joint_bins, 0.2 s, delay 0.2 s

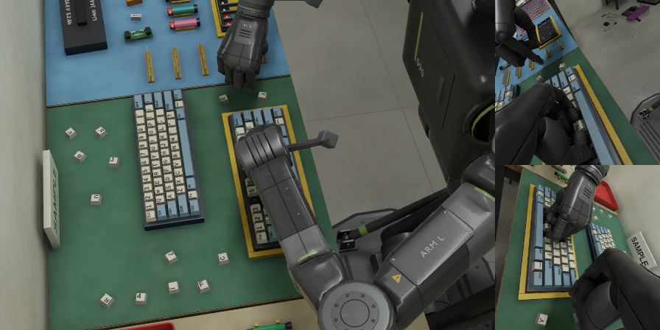R joints 103 70 -105 134 85 -46 6, 350 -164 74, 0 0 -100, 50 87 0, 0, tips 21 44 80, 17 48 124, 6 44 74, -10 41 66, -23 39 60. L joints 81 34 -90 115 94 -54 -12, 326 -8 23, -17 0 -99, 0 100 0, 8, tips 17 -30 106, 18 -62 108, 6 -43 72, -10 -40 64, -21 -40 58. Torso joints 261. Base. Camera 499 738 1115, -9 -57 -82, -99 17 -1

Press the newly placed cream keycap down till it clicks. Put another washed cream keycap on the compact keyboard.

128 125 128 129 125 128 132 0 128 128 128 128 128 128 128 128 128 128 128 128 128 128 128 131 134 132 128 134 124 123 23 128 128 128 127 128 128 128 128 129 128 128 129 128 128 129 128 128 128 128
